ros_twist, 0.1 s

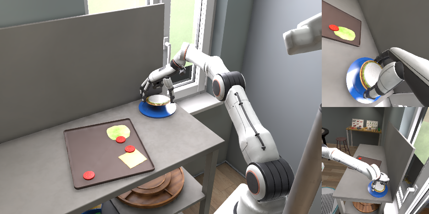R 779 -295 59, -1 0 -100, 83 56 0, 123, tips 22 -4 177, 34 140 179, 9 141 178, -15 61 79, -31 60 72. Camera -138 759 907, 55 -64 -54, -75 -66 2

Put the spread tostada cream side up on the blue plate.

twist: {linear: {x: 0.014, y: 0.031, z: -0.050}, angular: {x: 0.09, y: 0.00, z: -0.09}}
gripper: {position: 0.109}
thumb: {thumb_x: 0.000, thumb_y: 0.000, thumb_z: 0.000}
index: {index_x: 0.000, index_y: 0.000, index_z: 0.000}
middle: {middle_x: 0.000, middle_y: 0.000, middle_z: 0.000}
ring: {ring_x: 0.000, ring_y: 0.000, ring_z: 0.000}
little: {little_x: 0.000, little_y: 0.000, little_z: 0.000}
